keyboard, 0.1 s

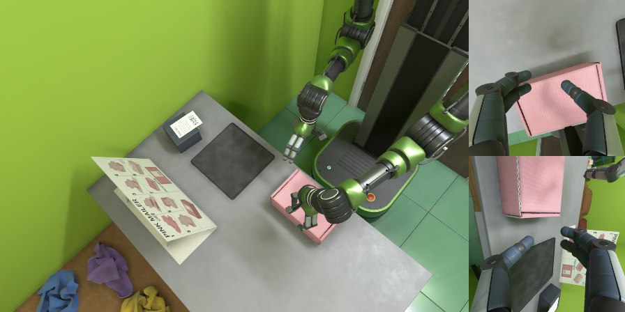R 70 1166 547, -42 62 -67, -33 -79 -52, 42, tips 0 -29 145, 12 30 146, -12 29 146. L 78 1153 326, -24 96 -13, -39 2 92, 47, tips 0 31 145, 12 -32 146, -12 -32 146. Base. Camera 1304, -10 90 43, 99 12 0

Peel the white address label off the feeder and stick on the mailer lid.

R> a18 f1 w16 k1 e1 j1 x2 thumb 0 1 0 index 0 -1 0 middle 0 -1 0 L> d2 r3 w2 e2 l1 x7 thumb 0 -1 0
